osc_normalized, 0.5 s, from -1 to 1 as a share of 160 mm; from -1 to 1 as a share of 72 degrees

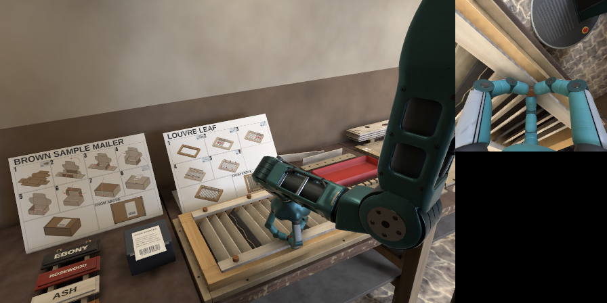R 355 73 845, 0 0 -100, -46 89 0, 11, tips 0 -14 135, 12 7 135, -12 7 136. Base. Camera -211 308 1369, 91 -14 -38, -18 -98 -8

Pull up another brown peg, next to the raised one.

[-0.002, 0.000, 0.110, 0.000, 0.000, 0.000, 1.00, 0.000, -0.005, 0.007, 0.005, 0.006, 0.011, -0.006, 0.006, 0.011, 0.000, 0.000, 0.000]
